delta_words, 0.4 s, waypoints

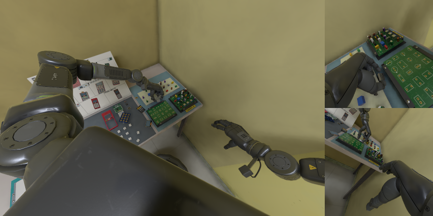R 279 519 166, -12 95 27, -37 -30 88, 96, tips 15 -12 123, 21 106 124, 4 106 125, -13 107 122, -28 104 102. L -31 594 446, 12 96 -27, -91 0 -42, 17, tips 15 -24 124, 15 -68 126, 6 -43 74, -10 -40 66, -21 -39 60. Base. Head 26 57. Camera 1424, 0 85 53, 100 0 0

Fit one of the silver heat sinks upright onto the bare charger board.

R right 0 L right 1 down 9 away 1 close 17t500492501i501509500m500500500r500500500l500500499 B500500500
